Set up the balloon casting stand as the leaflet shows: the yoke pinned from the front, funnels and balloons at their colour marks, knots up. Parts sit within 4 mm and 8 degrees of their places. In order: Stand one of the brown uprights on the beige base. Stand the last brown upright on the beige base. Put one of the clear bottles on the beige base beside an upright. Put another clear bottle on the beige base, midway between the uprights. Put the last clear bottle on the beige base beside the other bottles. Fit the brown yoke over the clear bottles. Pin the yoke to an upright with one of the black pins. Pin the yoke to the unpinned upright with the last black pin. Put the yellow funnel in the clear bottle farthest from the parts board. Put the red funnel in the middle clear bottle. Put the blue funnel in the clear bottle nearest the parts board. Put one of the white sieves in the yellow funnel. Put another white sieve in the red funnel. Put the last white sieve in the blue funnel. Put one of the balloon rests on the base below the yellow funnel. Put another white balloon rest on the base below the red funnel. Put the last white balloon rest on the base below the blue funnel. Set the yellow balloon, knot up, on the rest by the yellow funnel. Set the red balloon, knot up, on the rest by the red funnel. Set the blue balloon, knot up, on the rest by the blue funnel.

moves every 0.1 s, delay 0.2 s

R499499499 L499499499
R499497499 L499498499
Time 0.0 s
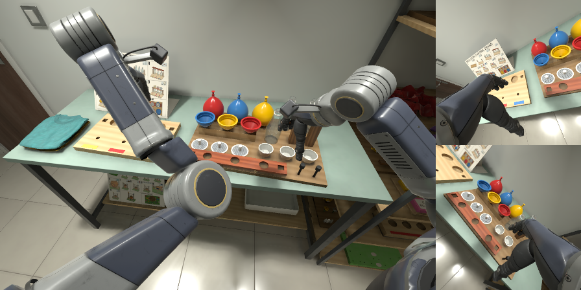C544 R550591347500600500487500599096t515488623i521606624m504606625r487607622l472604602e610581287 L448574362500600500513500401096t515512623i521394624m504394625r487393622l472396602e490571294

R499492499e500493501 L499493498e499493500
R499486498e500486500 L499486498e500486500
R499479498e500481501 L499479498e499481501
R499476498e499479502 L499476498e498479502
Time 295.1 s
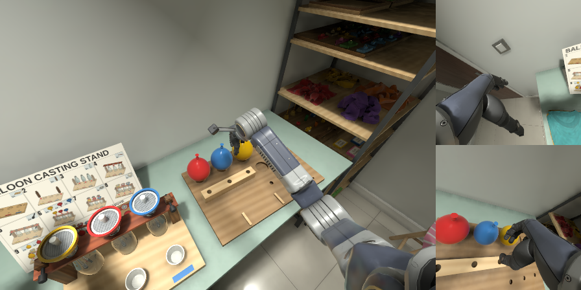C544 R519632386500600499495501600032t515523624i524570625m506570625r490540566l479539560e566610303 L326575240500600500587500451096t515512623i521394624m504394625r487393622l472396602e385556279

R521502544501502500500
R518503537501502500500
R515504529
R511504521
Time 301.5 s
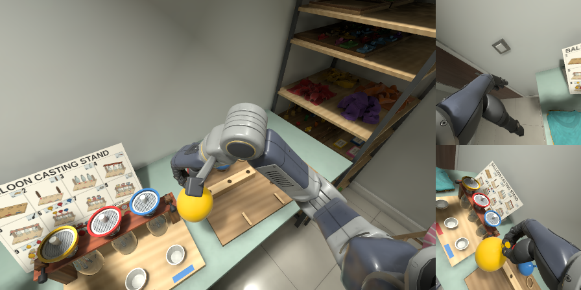C544 R480600313500600500411500546001t515538624i524557625m506552625r490543556l478542551e556603311 L326575240500600500587500451096t515512623i521394624m504394625r487393622l472396602e385556279

R463509462500492500500
R463512464500495501500
R462514466500497501500
R461516469
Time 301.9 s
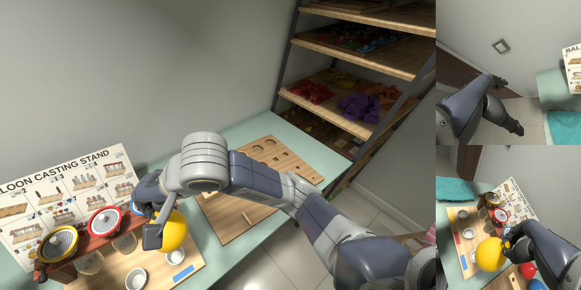C544 R463604296500600500406500533001t515538624i524557625m506552625r490543556l478542551e541602311 L326575240500600500587500451096t515512623i521394624m504394625r487393622l472396602e386556280

R459517471e467497493
R459519472
R459520474i498491497m500499499e467503484
R459521475
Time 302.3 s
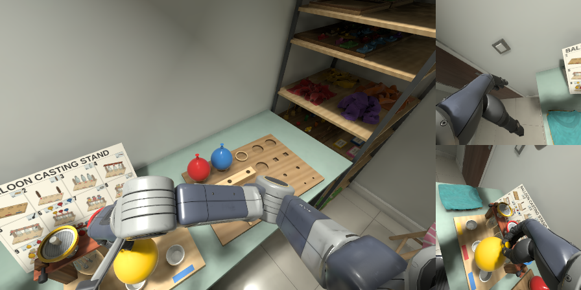C544 R445611283500600500405500531001t515538624i524557625m506552625r490543556l478542551e526601308 L326575240500600500587500451096t515512623i521394624m504394625r487393622l472396602e386556280

R459522476
R459522478500500501500
R463521481
R469519485
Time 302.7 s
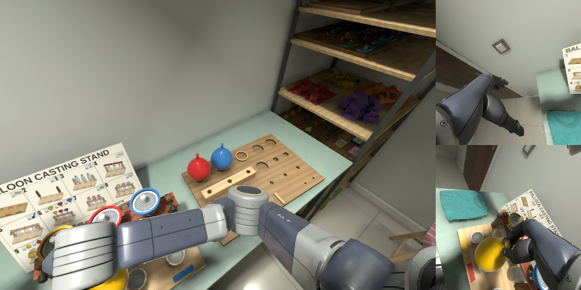C544 R426621273501600500405501531001t515538624i524557626m506553624r490543556l478542551e512601299 L326575240500600500587500451096t515512623i521394624m504394625r487393622l472396602e386556280

R477516489
R485512493
R492509496
R498508498
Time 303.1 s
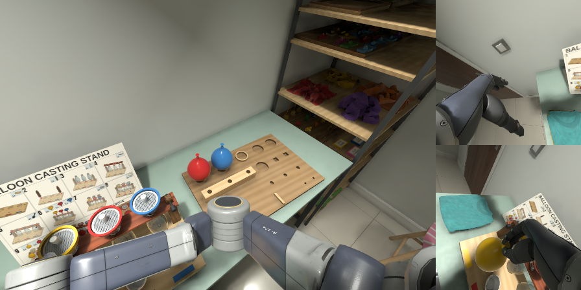C544 R413629267500600500405500531001t515538624i524557626m506553624r490543556l478542551e505601293 L327575241500600500587500451096t515512623i521394624m504394625r487393622l472396602e386556280

R501507499
R501504500
R501502500
hold
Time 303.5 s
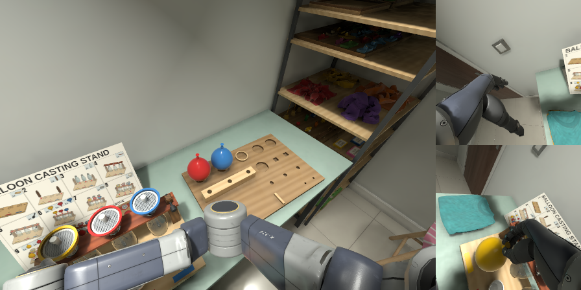C544 R412633266500600500405500531001t515538624i524557626m506553624r490543556l478542551e505602292 L327575241500600500587500451096t515512623i521394624m504394625r487393622l472396602e386556280

hold
hold
hold
hold
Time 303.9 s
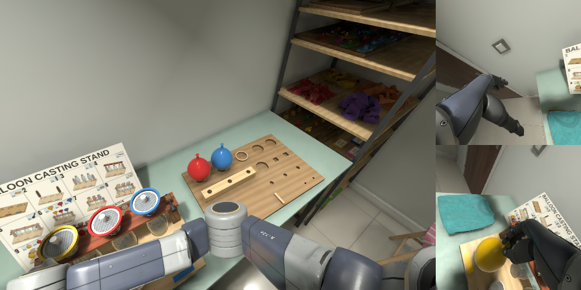C544 R412634266500600500405500531001t515538624i524557626m506553624r490543556l478542551e505602292 L327575241501600500587500451096t515512623i521394624m504394625r487393622l472396602e386556280

R502500499500500501500
R502502499500500503500
R502504499500500504500
R502504499499500504500
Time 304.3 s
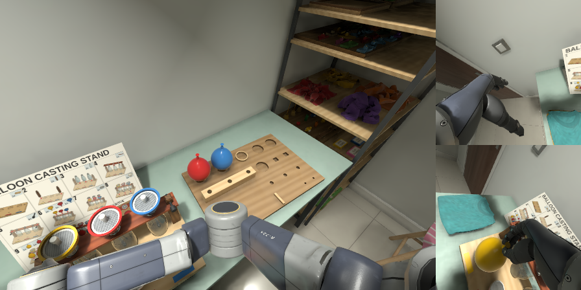C544 R412634266499600500405499531001t515538624i524557626m506553624r490543556l478542551e506603293 L327575241501600500587500451096t515512623i521394624m504394625r487393622l472396602e386556280

R502504500e504502502
R501505499500500501500e502500501
R501505499t503510497i498491496m500499500
R501505499
